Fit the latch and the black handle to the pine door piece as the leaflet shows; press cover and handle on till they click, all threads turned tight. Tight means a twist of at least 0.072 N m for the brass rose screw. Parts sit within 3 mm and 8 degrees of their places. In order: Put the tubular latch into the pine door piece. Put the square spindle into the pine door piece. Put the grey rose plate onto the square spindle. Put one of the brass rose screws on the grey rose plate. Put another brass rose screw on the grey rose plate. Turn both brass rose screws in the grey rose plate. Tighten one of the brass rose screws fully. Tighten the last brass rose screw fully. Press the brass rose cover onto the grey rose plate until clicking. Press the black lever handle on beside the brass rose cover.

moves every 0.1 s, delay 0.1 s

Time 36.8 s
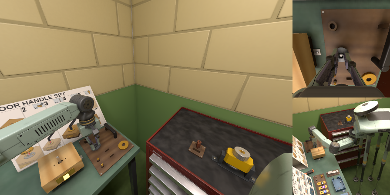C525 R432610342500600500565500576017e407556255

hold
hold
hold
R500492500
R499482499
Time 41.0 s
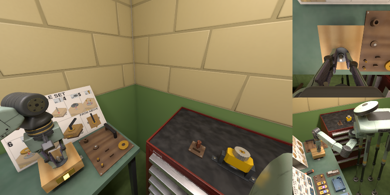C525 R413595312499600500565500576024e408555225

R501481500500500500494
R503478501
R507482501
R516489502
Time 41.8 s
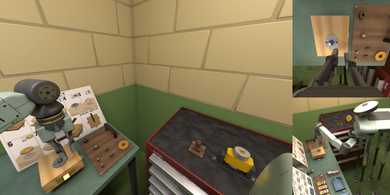C525 R430586314499600500565501576017e410547229

R549510503e503491514
R542517503e500498515
R536525504e492514520
R523531503e489522517
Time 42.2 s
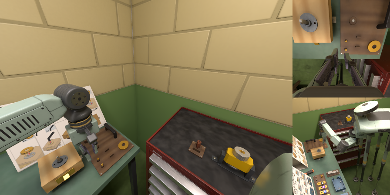C525 R449593316499600500565501576017e409547236

R511535503
R505530502
R502519501
R501509500
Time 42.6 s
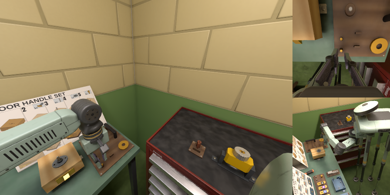C525 R452605317499600500565501576017e407553239

R500503500
hold
hold
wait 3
R500504500
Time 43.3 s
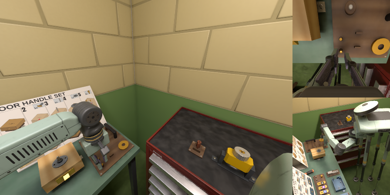C525 R452606317499600500565500576017e407553239

R499508500
R499509500
R500508499
R500505500
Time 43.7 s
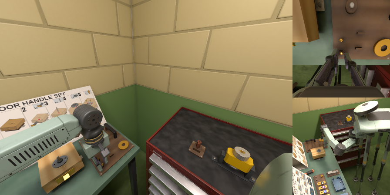C525 R452609317499600500565500576017e406554239

R500502500
hold
R500500500500500500482
hold
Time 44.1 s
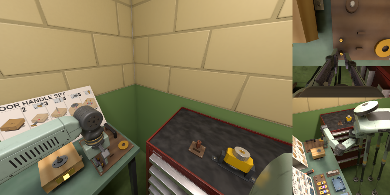C525 R452610317499600500565500576017e406555239

hold
hold
hold
hold
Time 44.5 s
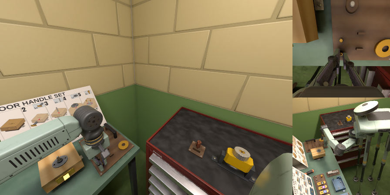C525 R452610317499600500565500576008e406555239

hold
hold
R500493500
R500486500500499500500
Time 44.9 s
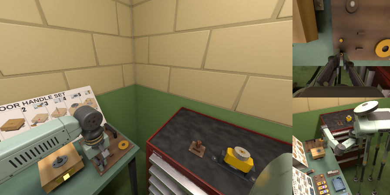C525 R452609317499600500565500576008e406555239

R499482500500493500500
R499481499500485500500
R499475499500474500500e505488498
R499470499500465499500e506487498
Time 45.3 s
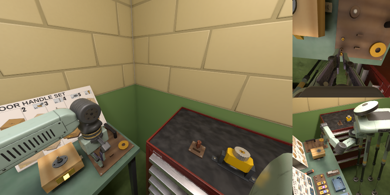C525 R452600316499600500545500589008e408550238

R496469499500460499500e505490499
R493472499500458500500e506488496
R487478500500458500500e507487493
R482483500500457500500e504492492
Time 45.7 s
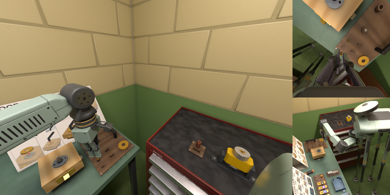C525 R448587316500600500485500599008e411544236

R475489500500457500500e504494490
R470494501500458500500e500501491
R467497502500458500500e501501491
R465499502500458500500e500502492
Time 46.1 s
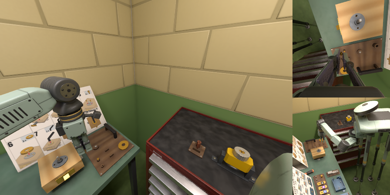C525 R438584316501600500434500575008e411544233

R465499501500458501500e499503494
R465499501500458501500
R470500501500463501500
R477500501500471500500e498504499
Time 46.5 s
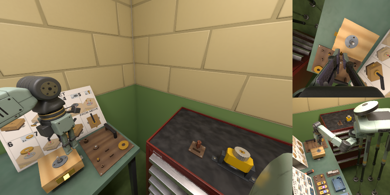C525 R421584317500600500401500516008e412543229

R482506501500478500500e494512501
R487512501500485500500e496508499
R493515500500492501500e498505498
R499513500
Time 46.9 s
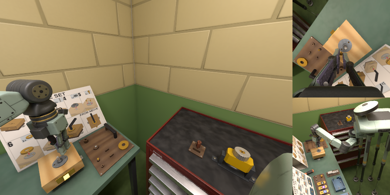C525 R416588317500600500400500491008e411546229

R500509500
R500503500500500500500
hold
hold
hold
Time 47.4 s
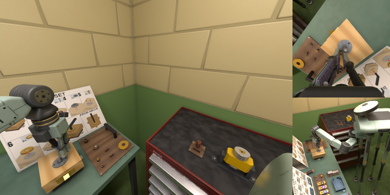C525 R416590317500600500400500491008e410547229

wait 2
R500504500
R501508499
R500509499
R500507500
R500504500
